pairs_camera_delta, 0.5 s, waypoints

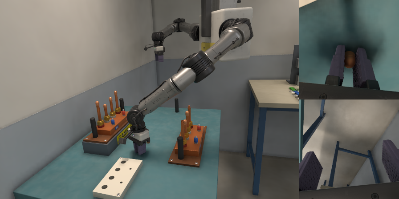R 76 -312 1618, 8 95 30, -19 -28 94, 94. L -43 232 946, 8 95 30, -65 -18 74, 16. Base. Camera 519, -8 -95 -30

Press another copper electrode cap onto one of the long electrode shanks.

R: position x=+0 y=+0 z=+0 | L: position x=+21 y=-104 z=-43 rotation rx=+0.0 ry=+0.4 rz=+0.2 grip=-16 | base forward=+0 left=+0 turn_left=+0.0
